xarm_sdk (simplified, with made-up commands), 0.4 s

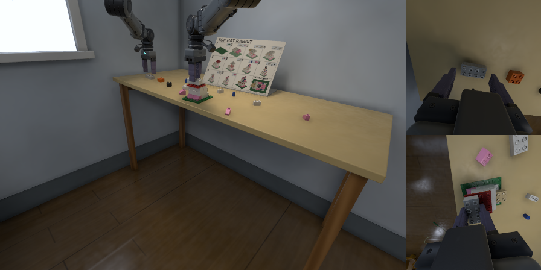R 165 -40 842, 0 0 -100, 99 17 0, 30. L 275 476 789, 0 0 -100, 0 -100 0, 78. Base. Camera -490 -669 1026, 67 58 -46, 67 -74 5
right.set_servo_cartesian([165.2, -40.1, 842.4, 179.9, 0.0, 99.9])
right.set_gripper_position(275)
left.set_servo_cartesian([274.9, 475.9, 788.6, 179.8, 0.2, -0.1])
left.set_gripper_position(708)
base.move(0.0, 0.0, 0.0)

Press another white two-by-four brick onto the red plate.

right.set_servo_cartesian([164.7, -39.4, 828.3, 179.9, 0.0, 99.9])
right.set_gripper_position(2)
left.set_servo_cartesian([275.0, 475.7, 788.6, 179.9, 0.2, -0.1])
base.move(0.1, -0.1, 0.0)
